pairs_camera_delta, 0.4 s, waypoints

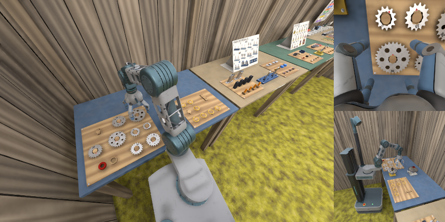R -201 -13 788, 1 65 76, -97 -18 16, 134, tips 0 -76 157, 77 0 157, 0 76 158, -76 0 157. Base. Camera 673, 0 -65 -76

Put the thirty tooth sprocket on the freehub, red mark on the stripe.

position x=-17 y=+32 z=+46 rotation rx=+0.4 ry=-0.3 rz=+0.3 grip=+1 thumb thumb_x=+0 thumb_y=+0 thumb_z=+0 index index_x=+0 index_y=+0 index_z=+0 middle middle_x=+0 middle_y=+0 middle_z=+0 ring ring_x=+0 ring_y=+0 ring_z=+0 | base forward=+0 left=+0 turn_left=+0.0
